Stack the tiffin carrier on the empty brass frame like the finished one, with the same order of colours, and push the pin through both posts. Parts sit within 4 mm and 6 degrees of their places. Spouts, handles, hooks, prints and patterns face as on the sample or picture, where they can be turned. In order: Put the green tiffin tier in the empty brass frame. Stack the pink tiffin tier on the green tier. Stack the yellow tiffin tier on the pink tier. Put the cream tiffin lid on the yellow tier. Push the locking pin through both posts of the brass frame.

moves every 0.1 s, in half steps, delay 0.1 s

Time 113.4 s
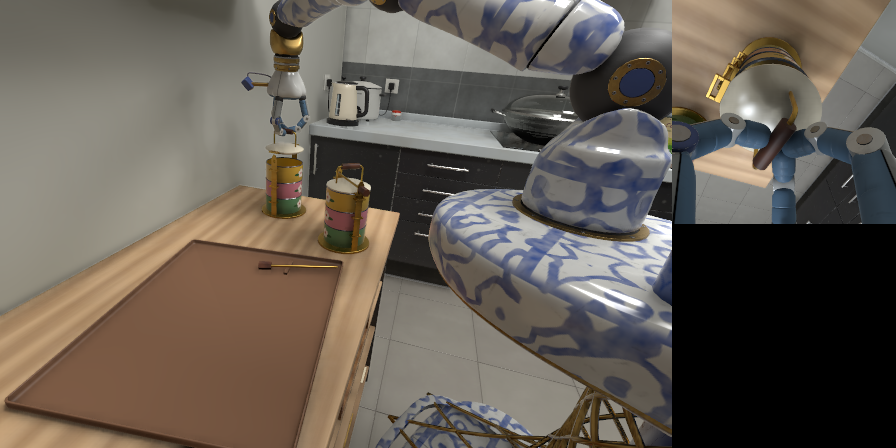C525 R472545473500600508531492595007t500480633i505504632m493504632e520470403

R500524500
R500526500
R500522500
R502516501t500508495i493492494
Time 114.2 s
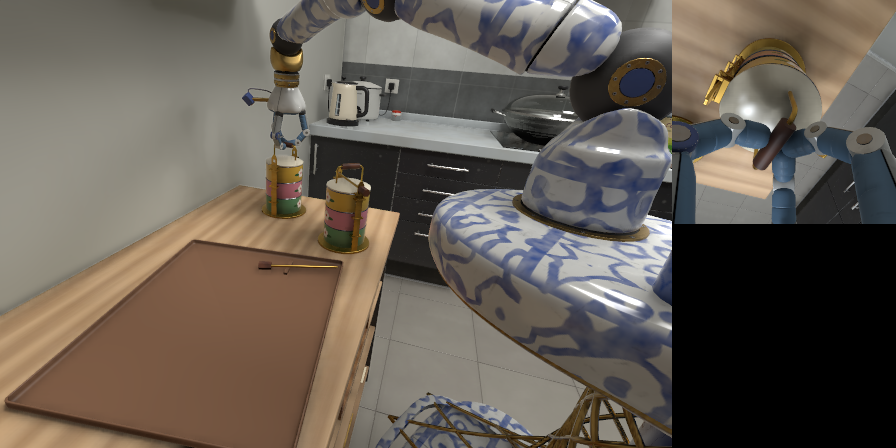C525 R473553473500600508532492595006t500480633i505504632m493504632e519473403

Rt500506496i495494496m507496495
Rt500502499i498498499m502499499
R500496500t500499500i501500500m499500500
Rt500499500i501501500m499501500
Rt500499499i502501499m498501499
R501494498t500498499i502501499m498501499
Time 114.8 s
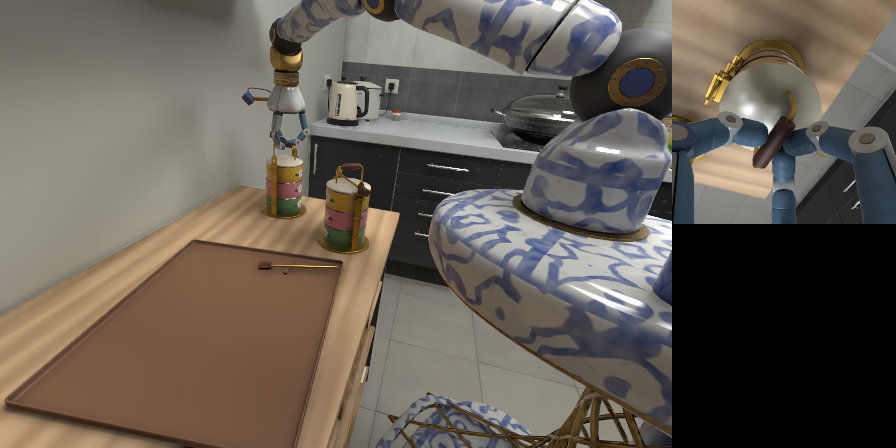C525 R472553473500600508531492595010t500478633i506505633m492505633e519473403

R501476498t500495500i506503500m494503500
R500458494t500490501i515508500m487507500
R501454477498510499500i516508500m486508500
R502462456497520501500t500496499i512506500
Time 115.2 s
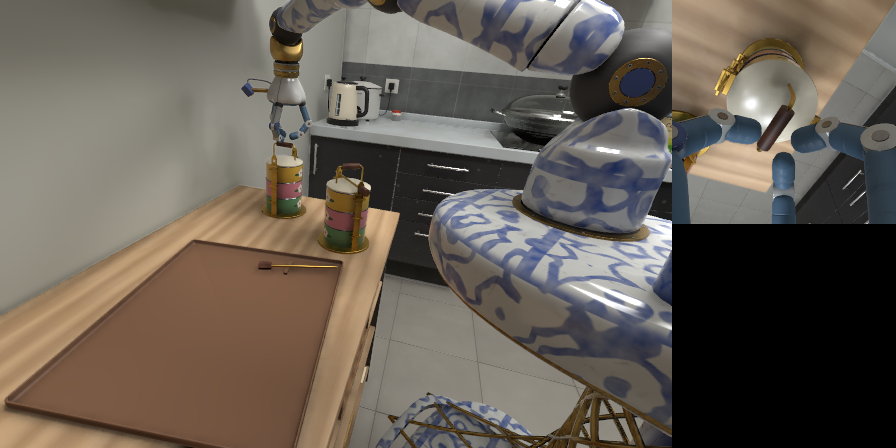C525 R472547472500600508532493594028t500471634i515510632m484509633e519470402

R500488429497528501500t500501499e486456432
R501516406497536501500t500503499
R499534399497538501500t500503500
R501542399497538503500
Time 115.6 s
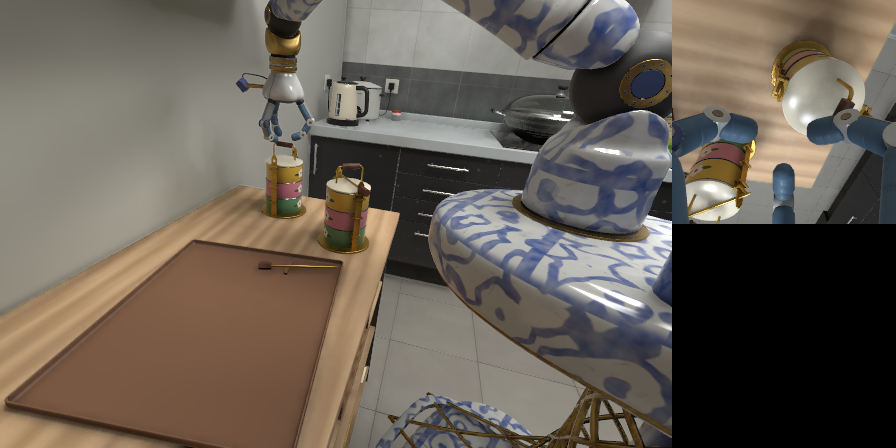C525 R473546455500600507554495584040t500470633i524514632m476514632e517461389

R501548399495540503500
R501552401496540501500t500501500
R500556403496538501500
R501558406496538501500
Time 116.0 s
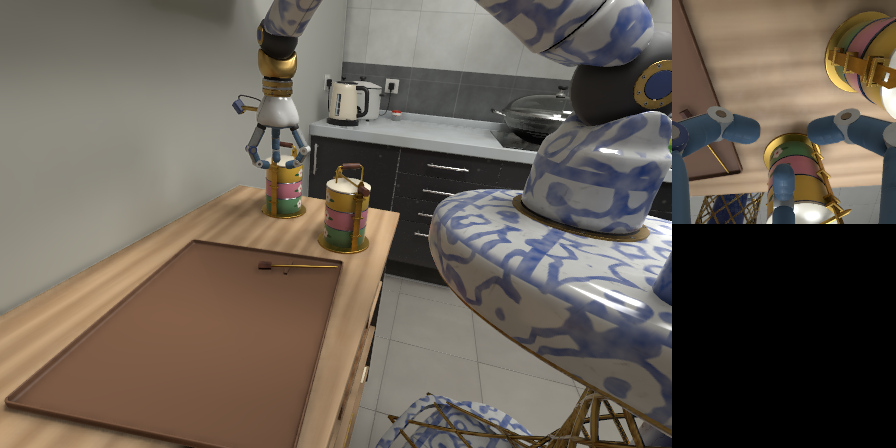C525 R473555436500600504574497567040t500472633i524514632m476514632e515457373

R502560410497538501500
R501564412497538501500
R499568411496540501500e484526444
R500570416496540501500
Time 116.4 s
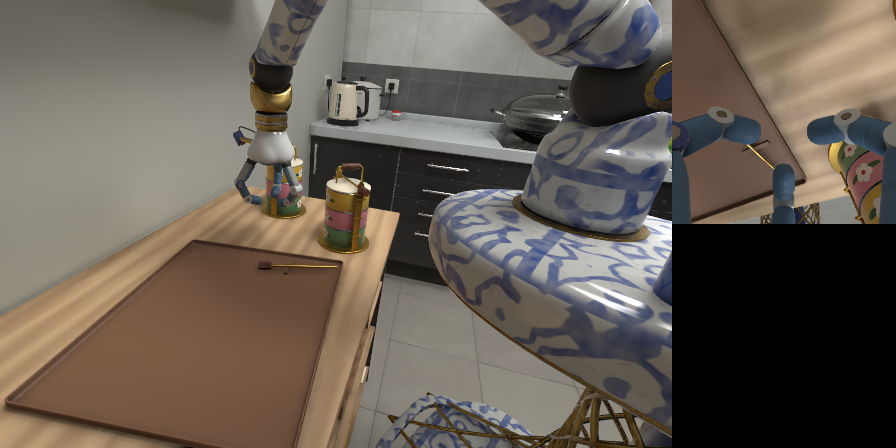C525 R473571414500600502592499540039t500472633i524514632m476514632e512458361

R501572420498538499500
R501568427498534499500
R500556443497526501500
R499538464497518501500
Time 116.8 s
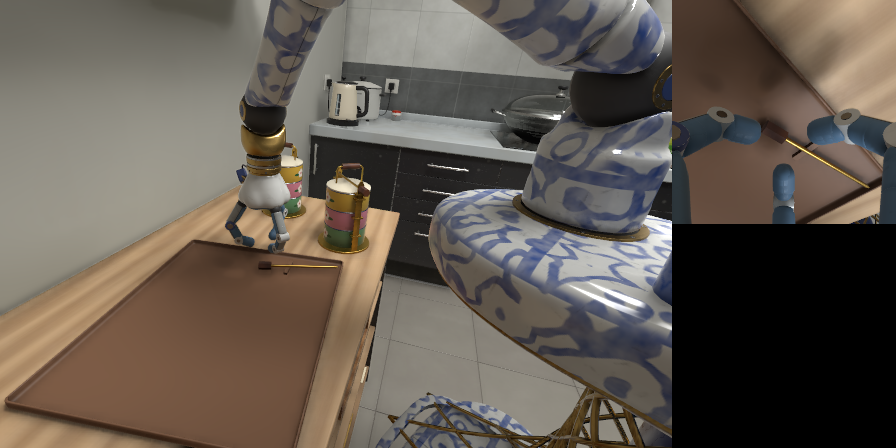C525 R473586397500600501599499513039t500472633i524514632m476514632e509466350

R501520484497510501500
hold
R500500500
R501498498500500500500
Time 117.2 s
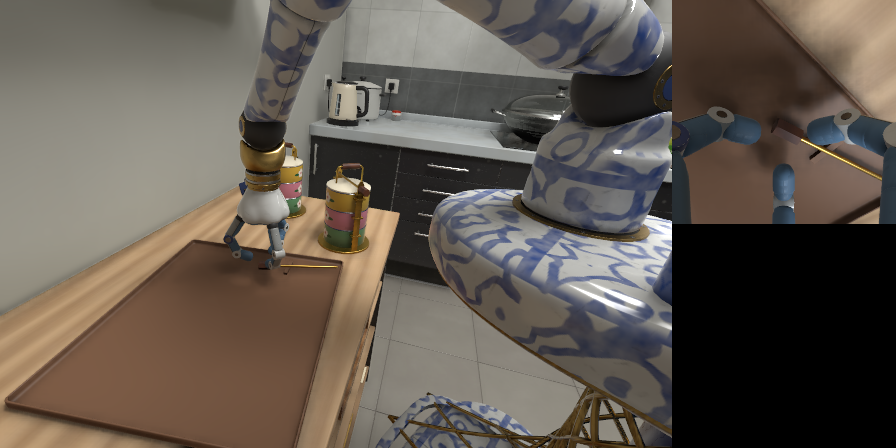C525 R473590394500600500600500507039t500472633i524514632m476514632e508469349

hold
R499500502t500503500i498499500m502499500
R499508504t500505500i496498500m504498500
R501516504501500498500m504498500
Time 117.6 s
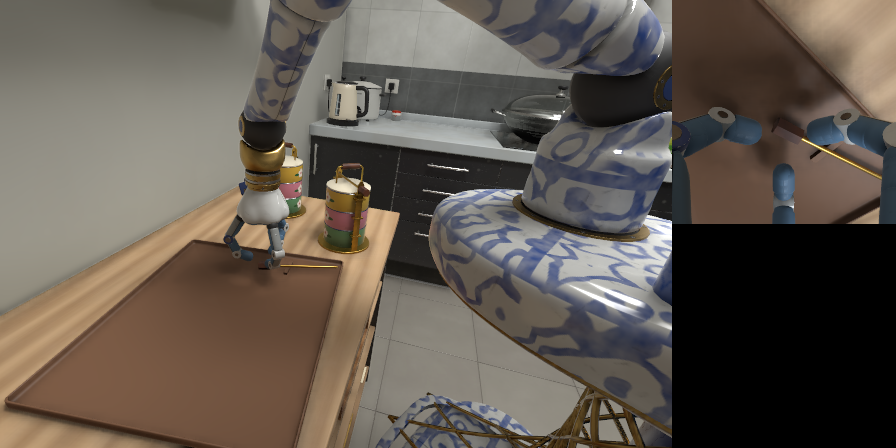C525 R473590394500600500600500506037t500474633i523513632m477513632e508469348

R501520503t500504500i496498500m504498500
R500518500t500503500i496498500m504498500
R500510500t500503500i496498500m504498500
Rt500503500i496497500m504498500
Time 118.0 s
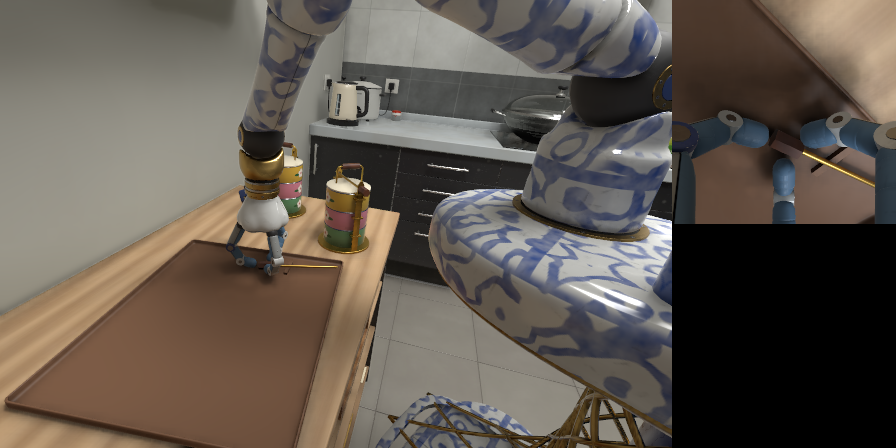C525 R473594394501600500600499506027t500479633i519511632m481511632e507472349

R500500500t500503500i496497500m504498500
Rt500504500i496497500m504498500
Rt500504500i496498500m504497500
Rt500504500i496498500m504497500
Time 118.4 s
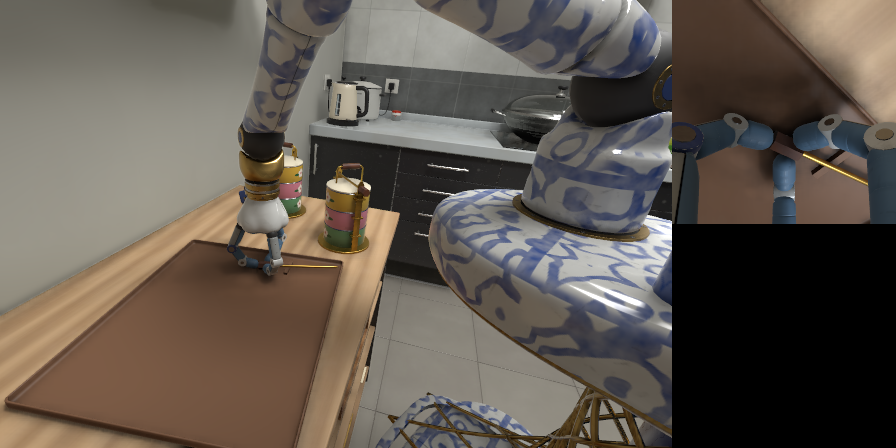C525 R473594394501600500600499506017t500483633i514508632m486508633e507472349

Rt500500499i499500499m501499499
Rt500505496i492496494m508496494
Rt500510492i486492488m514493488
Rt500513490i482490484m518490484
Rt500512492i482490485m518491485
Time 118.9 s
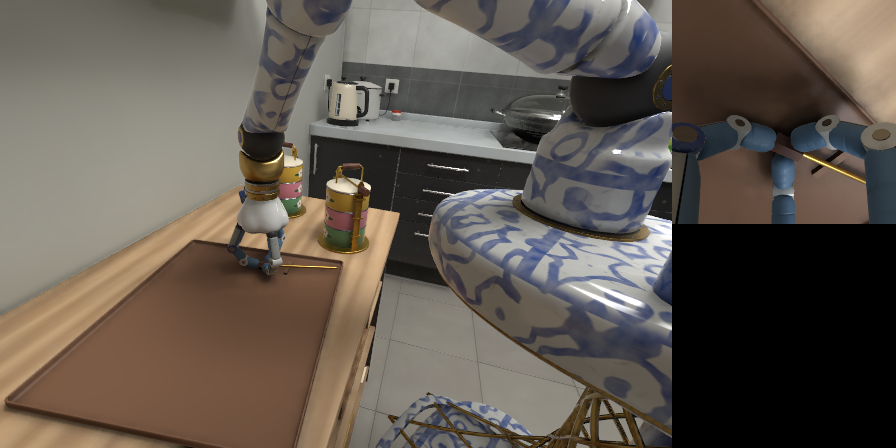C525 R473594394501600500600499506013t500485631i513507632m487507632e507472349

Rt500509494i482492486
Rt500508495i481494487m519494487
R500496500
R497482501500496500500i481495487
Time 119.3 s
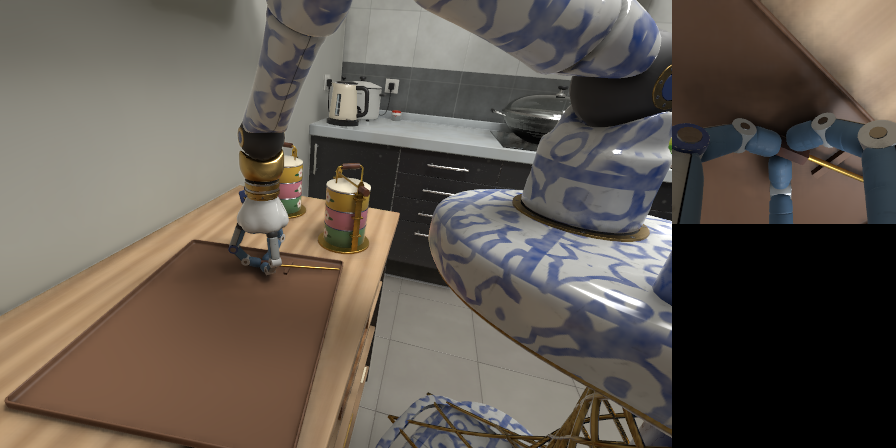C525 R473594394501600500600499506010t500489630i513504631m487504631e507472349

R491466503500488500500t500507495i481495486m519495486
R472450508500474500500i480495486
R454440512500458500500i480496486m520495486
R443438515500450500500m520495485
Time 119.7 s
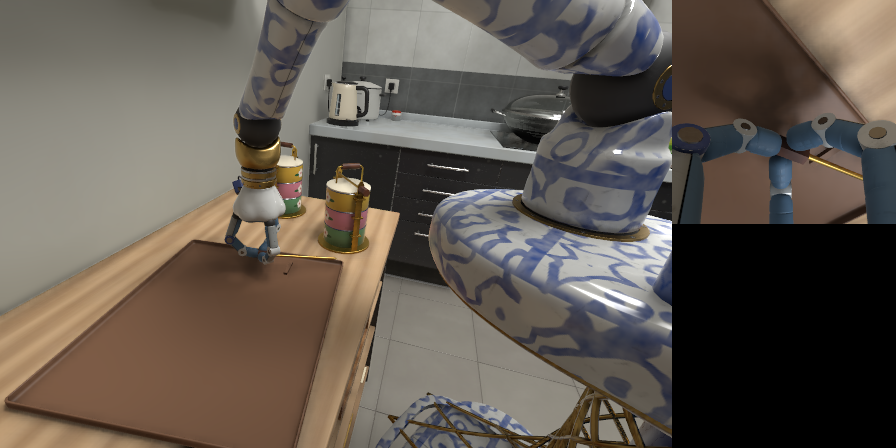C525 R470587395500600500599500517010t500489630i513504631m487504631e508468349

R436436517501448498500t500506496
R436438521503446499500e496504518
R439438524502446501500
R450440538500446500500m521495484
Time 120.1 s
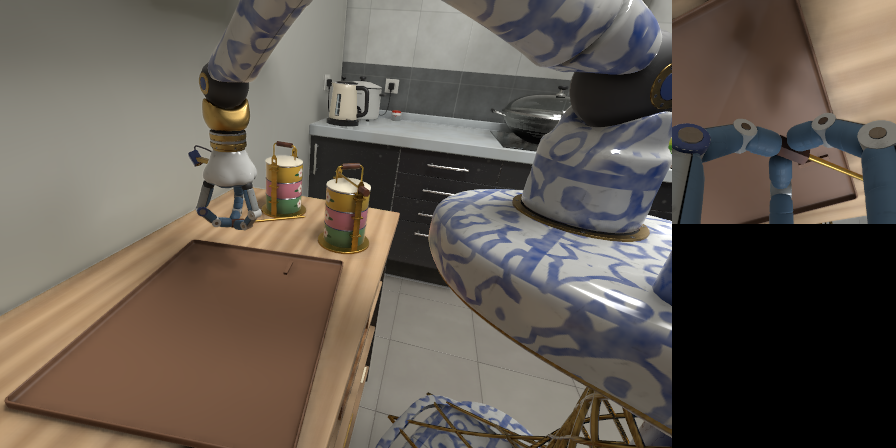C525 R457574399501600501585499553009t500489630i513504631m487504631e508467353

R464444558500446500500
R489458572500448500500i480496485
R511472575500450500500t500505497
R521484566500458500500i479497485
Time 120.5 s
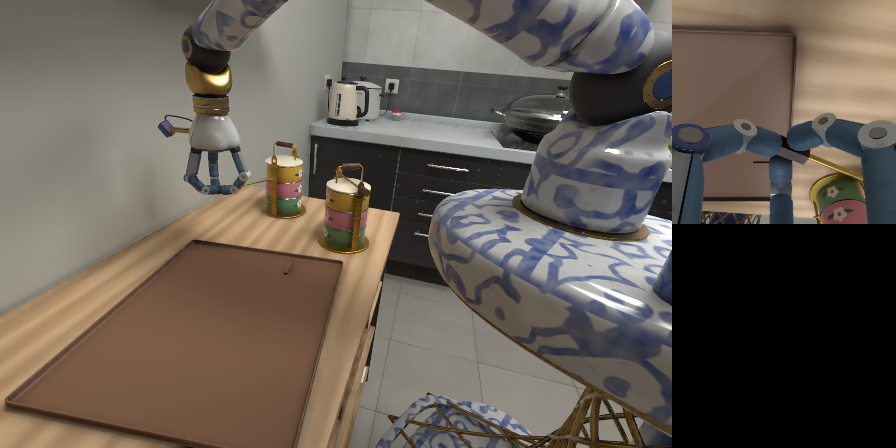C525 R449562410501600501556498583009t500489630i513504631m487505631e508467364

R519494546500470500500
R512498523500486500500
R504500508t500504497m521496484
R500500500503500499500
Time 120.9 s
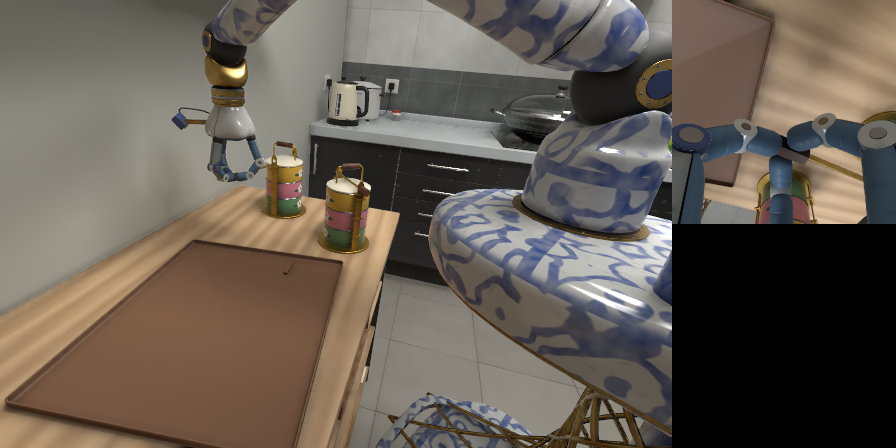C525 R453560420500600501536499593009t500489630i513504631m487505631e510465371

hold
R500498500500500500500t500504498
hold
R502500501t500503498m522496484
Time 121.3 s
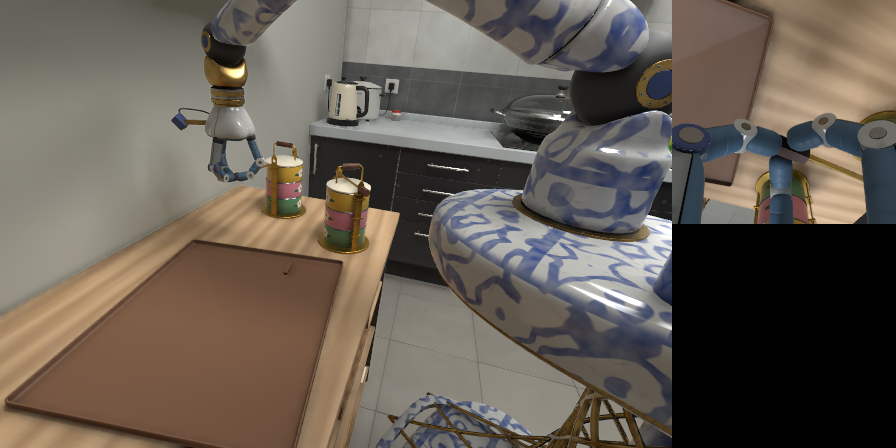C525 R453560420501600502536498593009t500489630i513504631m487505631e510466371

R504500501503500499500
R505498504505500497500i478498484
R504498506504500499500m522497484
R505500510m521497484
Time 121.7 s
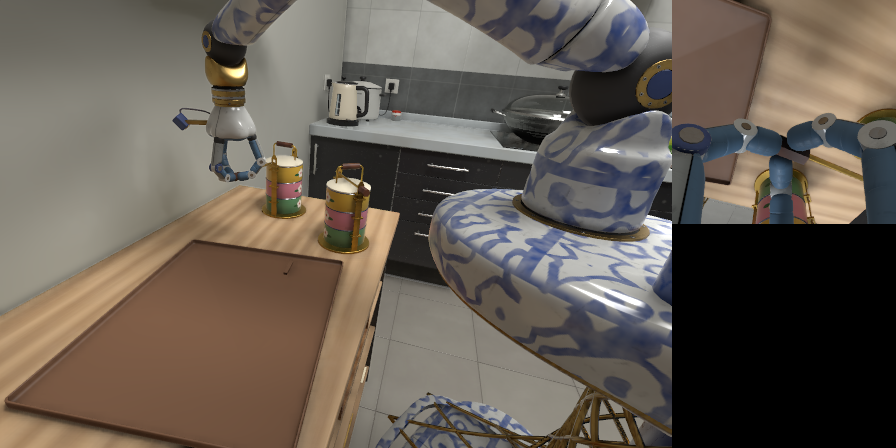C525 R454560421502600504535496593009t500489630i513504631m487505631e510465370

R506500513t500502499
R505500512
R505498512m522497484
R505500512498500499500
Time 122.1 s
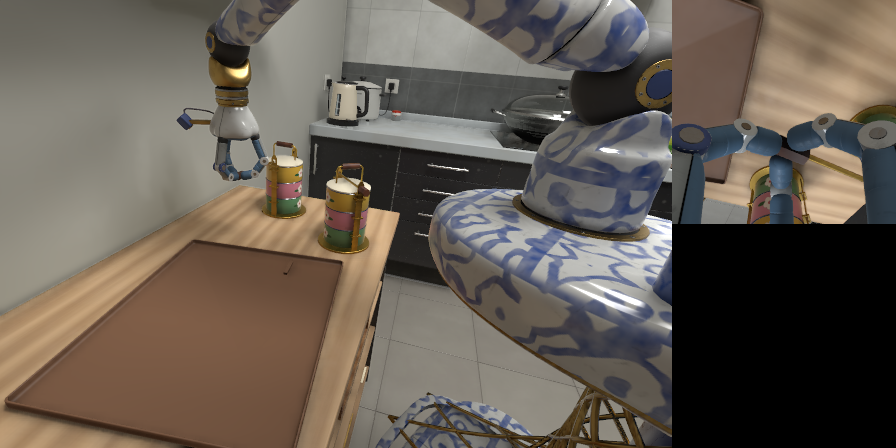C525 R455560423501600504536495593009t500489630i513504631m487505631e510465371

R505500512491500503500m522498484
R505500510481500506500
R505500512474500510500t500502499i478499484
R505500512469500511500
